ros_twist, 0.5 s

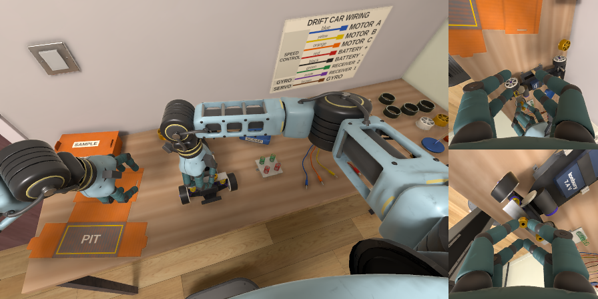R 412 -51 138, -12 -13 -98, 74 -67 0, 11, tips 19 -13 131, 19 14 131, -19 5 130, -19 -6 130. L 437 134 202, 37 -27 -89, 87 -23 43, 36, tips 19 26 131, 19 -26 131, -19 -26 131, -19 26 131. Base. Head -17 53. Camera 126 -21 656, 58 -18 -80, -29 -96 0

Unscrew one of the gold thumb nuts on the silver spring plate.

right_twist: {linear: {x: -0.011, y: 0.027, z: 0.005}, angular: {x: 0.01, y: -0.01, z: -1.65}}
right_gripper: {position: 0.026}
right_thumb: {thumb_x: 0.000, thumb_y: -0.030, thumb_z: 0.005}
right_index: {index_x: 0.000, index_y: 0.039, index_z: 0.007}
right_middle: {middle_x: 0.000, middle_y: 0.044, middle_z: 0.009}
right_ring: {ring_x: 0.000, ring_y: -0.040, ring_z: 0.009}
left_twist: {linear: {x: 0.000, y: 0.000, z: 0.000}, angular: {x: 0.00, y: 0.00, z: 0.00}}
left_gripper: {position: 0.036}
left_thumb: {thumb_x: 0.000, thumb_y: 0.000, thumb_z: 0.000}
left_index: {index_x: 0.000, index_y: 0.000, index_z: 0.000}
left_middle: {middle_x: 0.000, middle_y: 0.000, middle_z: 0.000}
left_ring: {ring_x: 0.000, ring_y: 0.000, ring_z: 0.000}
cmd_vel: {linear: {x: 0.000, y: 0.000}, angular: {z: 0.000}}
head: {pan: 0.00, tilt: 0.00}
